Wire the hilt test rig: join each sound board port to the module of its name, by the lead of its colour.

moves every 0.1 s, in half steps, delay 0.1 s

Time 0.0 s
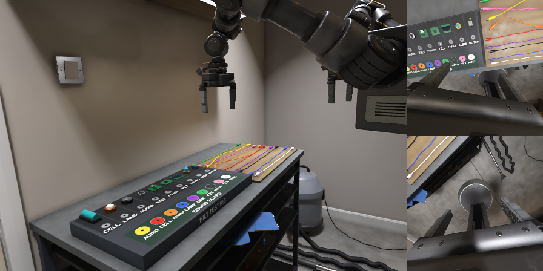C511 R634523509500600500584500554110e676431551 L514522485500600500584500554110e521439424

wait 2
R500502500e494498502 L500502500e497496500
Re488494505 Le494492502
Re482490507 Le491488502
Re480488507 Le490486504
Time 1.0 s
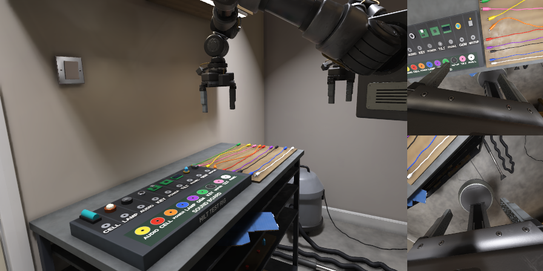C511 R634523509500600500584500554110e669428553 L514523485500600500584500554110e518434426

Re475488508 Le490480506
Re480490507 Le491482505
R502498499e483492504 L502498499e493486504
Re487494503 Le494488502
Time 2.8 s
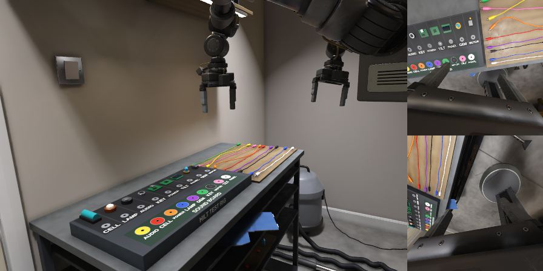C511 R618524511476595483597523489110e673442568 L514523484500600500584500554110e515429427

R430514572449620518500e578606557
R444522594446626515500e587608549
R458532613444628512500e590610536
R477540626445626510500e593602528
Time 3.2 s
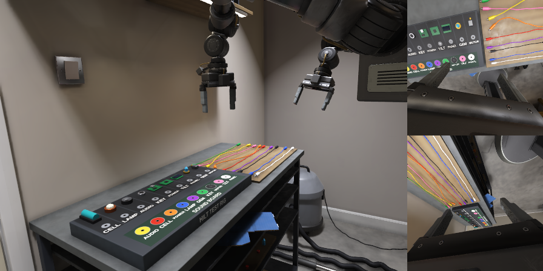C511 R606529528450585482551512414110e689463578 L514523485500600500584500554110e515429427

R496550630448620508500e594596517
R515554624454610505500e587586509
R529556615461596504500
R534552597469580503500
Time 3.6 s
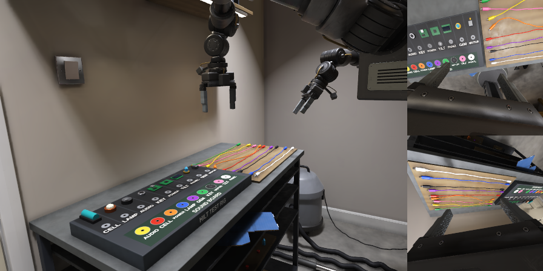C511 R608539553439579499477481405110e706480580 L514523484500600500584500554110e515430427

R531540576476562503500
R526528549486542502500
R515516527493522501500 L500500500
hold
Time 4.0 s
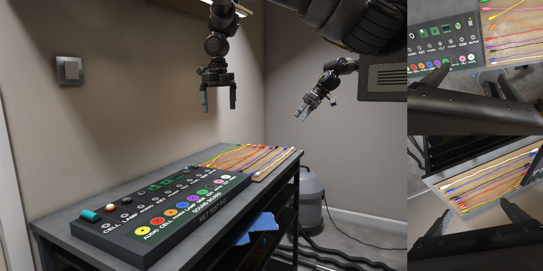C511 R614546565439579509448469420110e714485579 L514522485500600500584500554110e515429427

hold
hold
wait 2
B500500503
B500500509
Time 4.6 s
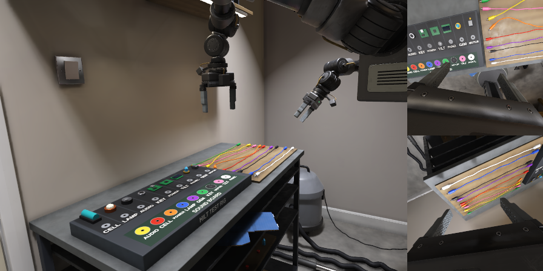C511 R613546565439579509448469420110e714485579 L514522485500600500584500554110e515429427

B500500516
B500500524
L497500497 B500500531
B500500538
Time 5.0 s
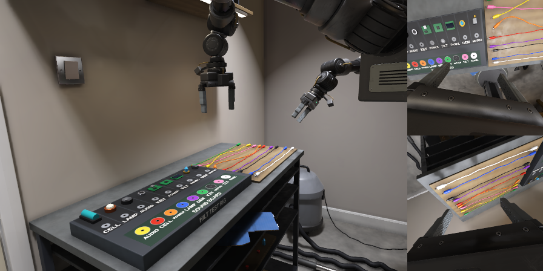C511 R607546562439579506452469418110e705485582 L512522477500600500581500558110e516429418

R499500498 B500500544
L500500497 B500500549
R499500498 B500500555
L500500497 B500500561
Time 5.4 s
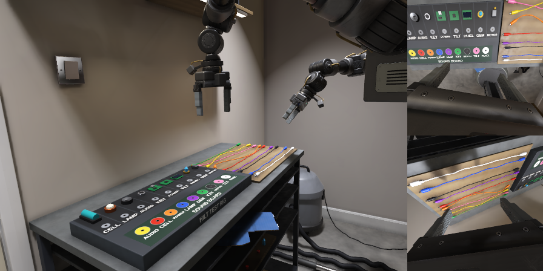C511 R591546554438579498463469412110e684485586 L507522457500600500573500568110e520429397

B500500567
L500500497 B500500571
B500500575
B500500579
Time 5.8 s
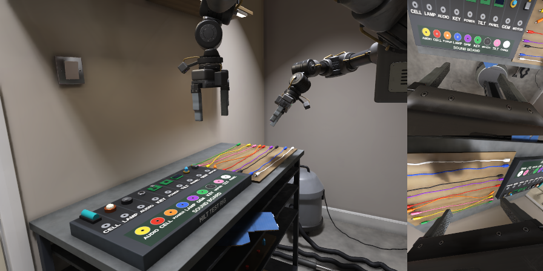C511 R570546537440579486481469407110e654485587 L506523426500600500559500581110e531429369

R500498497 B500500582
B500500585
B500500587
R500500500 B500500589
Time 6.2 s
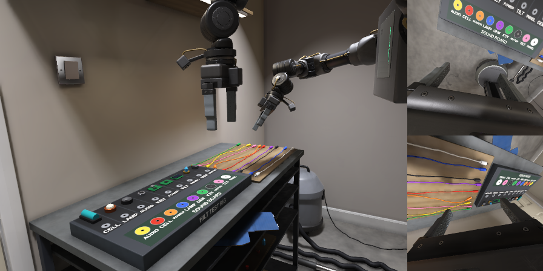C511 R548546512445579472504469405110e617485580 L513523389500600500538500593110e550429339

B500500589
L502498499 B500500589
B500500590
B500500589
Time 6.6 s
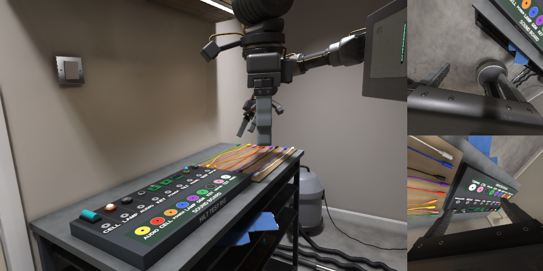C511 R532546480454579459528469409110e582485563 L530522352500600500513500599110e579429313

B500500587
B500500585
B500500583
B500500581
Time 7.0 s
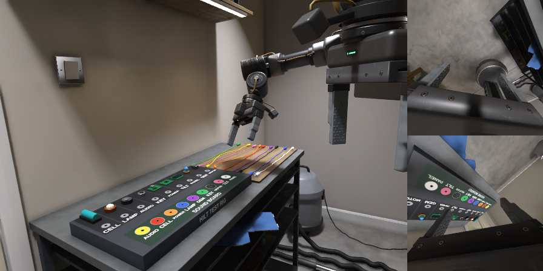C511 R526546446466579449549469419110e554485540 L554522321500600500488500599110e611429296

B500500577
B500500573
B500500568
L500500503 B500500563
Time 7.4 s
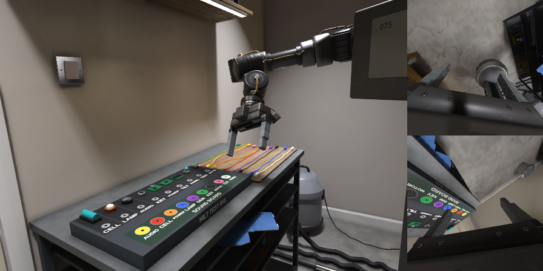C511 R527546416477579443565469431110e534485514 L582522300500600500467500594110e642429288

R500500503 B500500558
B500500552
B500500546
L498500501 B500500539
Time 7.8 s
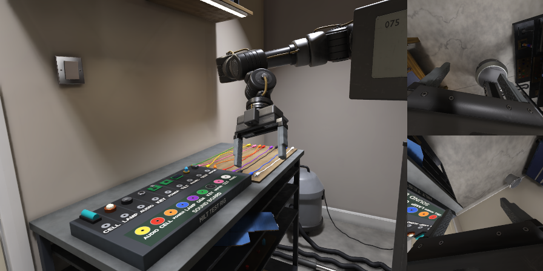C511 R532546394487579440576469443110e524485493 L605523289500600500452500588110e664429286

R500498503 B500500532
B500500525
L498498501 B500500518
B500500511
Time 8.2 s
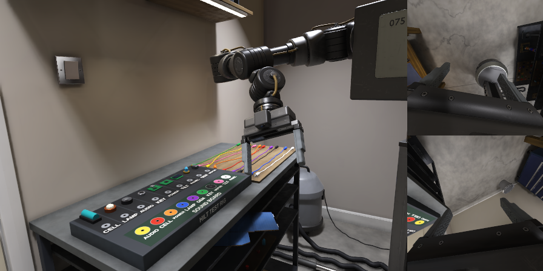C511 R536545383492579439580469449110e520485483 L617523284500600500445500583110e676429287

R500500503 L496498501 B501500505
B507500501
L498500501 B519500500
R496502498 B533500499
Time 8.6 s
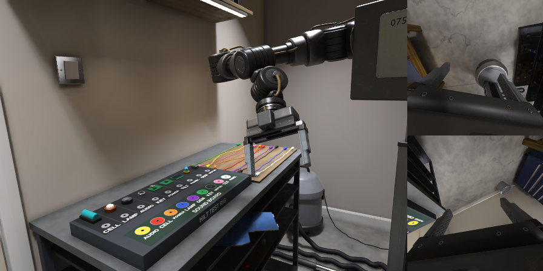C511 R536545381493579439581469451110e517485480 L618522283500600500444500583110e674429285

B545500500
B555500500
B562500500
B566500499
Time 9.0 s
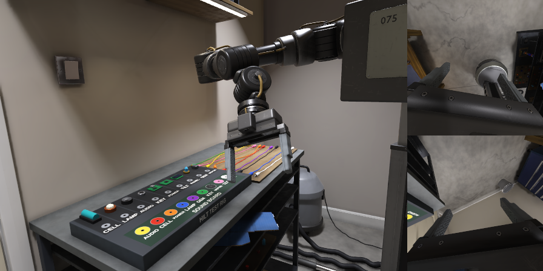C511 R519546370493579439581469451110e499485468 L602523272500600500444500583110e657429273

B568500500
B565500500
B561500500
B554500500
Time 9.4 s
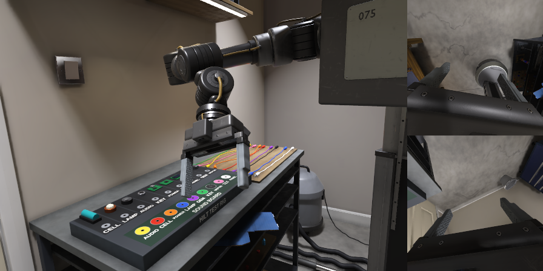C511 R496546354493579439581469450110e477485453 L579523257500600500444500583110e634429258

B545500500
B532500500
B519500500
B507500499
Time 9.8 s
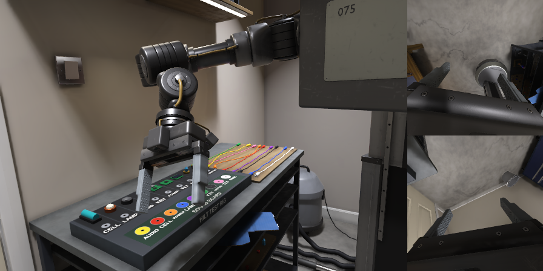C511 R482546344493579439581469450110e465485445 L565523247500600500444500583110e622429250

B500500492
B499500481
B500500469
R494504502 L493500501 B500500459
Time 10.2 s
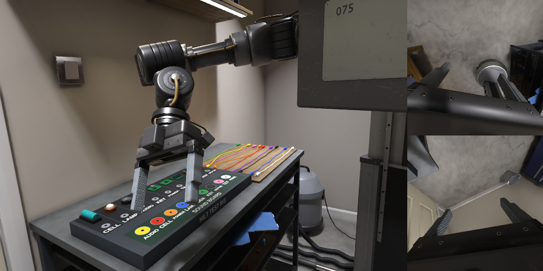C511 R481545349491579439580469448110e467485451 L561522249500600500446500584110e615429250

R494504502 B500500449
L497498503 B500500439
L500498503 B500500432
R501498504 B500500425
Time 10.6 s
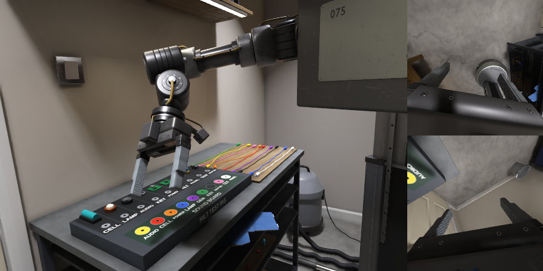C511 R474546369482579441571469436110e478485474 L537522258500600500460500592110e590429251

R500500503500502500500 L498500501 B500500421
B500500418
B500500417
R501498502 L501498502 B500500417
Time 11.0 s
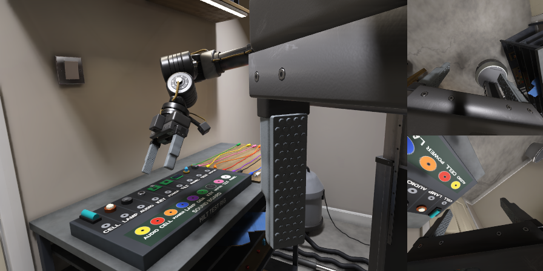C511 R471546401469579447554469422110e499485503 L507523278500600500482500598110e557429260

B500500419
B500500422
B500500426
B500500433
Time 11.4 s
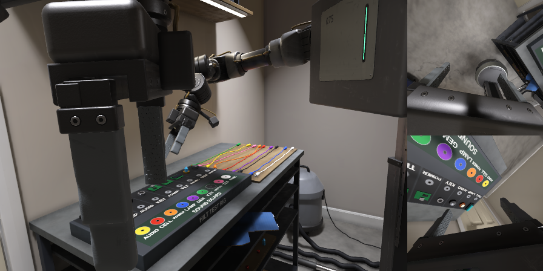C511 R475546433457579456534469411110e525485525 L482522305500600500505500600110e527429275

B500500441
R500500497 L503500497 B500500449
R500500497 B500500460
B500500470
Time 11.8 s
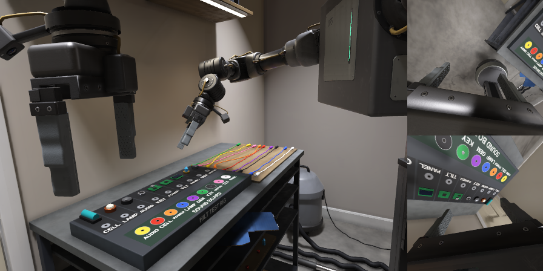C511 R483546454451579463519469407110e545485536 L469522327500600500521500598110e509429289

L500500497 B500500481
R499498496 L502500496
R499498496500498500500 L502500496
hold
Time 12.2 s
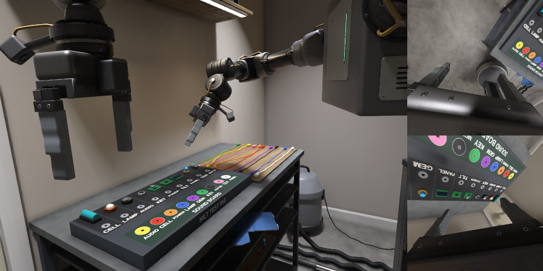C511 R485546460449579466515469406110e550485538 L466522333500600500525500597110e506429292

hold
hold
R503502503
R512506514501492504500
